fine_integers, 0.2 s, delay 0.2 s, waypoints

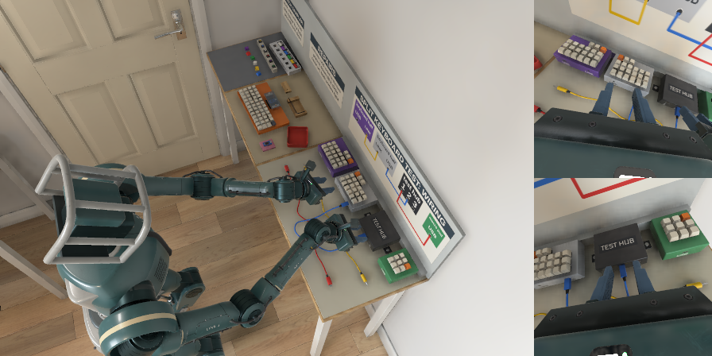R 742 -89 69, 77 -2 -64, -3 -100 0, 35. L 702 90 123, 79 16 -59, 20 -98 1, 35. Base. Camera 279 -576 1406, 16 51 -85, 93 -36 -3
74223,-8935,6867,28379,-493,13225,3469,70156,8974,12329,-27119,-2773,-13832,3469,0,0,0

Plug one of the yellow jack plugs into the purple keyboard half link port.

72737,-10939,9267,27856,-2154,12985,3469,69116,10788,12730,-26570,-4221,-13348,3391,-23,4,0
